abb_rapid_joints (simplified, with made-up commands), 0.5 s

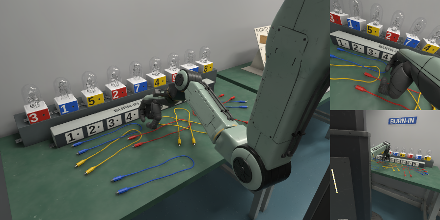R joints 43 -3 110 22 -71 0, 498 -235 42, 21 29 -93, 80 -60 0, 12, tips 22 35 129, 23 78 130, 8 52 89, -13 48 79. Torso joints 680. Base. Camera 136 427 554, 34 -79 -51, -92 -39 0
MoveAbsJ [42.9,-2.9,109.9,21.6,-71.2,0.4], v10, fine, tool0;
g_MoveTo 11.7;
Set_thumb [22.3,34.5,128.6];
Set_index [23.3,78.3,130.2];
Set_middle [7.9,52.4,89.2];
Set_ring [-13.2,48.5,79.4];
Set_torso [680.3];
Set_base [0.0,0.0,0.0];

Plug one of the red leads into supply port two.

MoveAbsJ [37.9,-3.8,108.4,18.8,-67.2,4.3], v80, fine, tool0;
g_MoveTo 11.8;
Set_thumb [22.2,34.4,128.6];
Set_index [23.4,78.8,130.3];
Set_ring [-13.2,48.5,79.5];
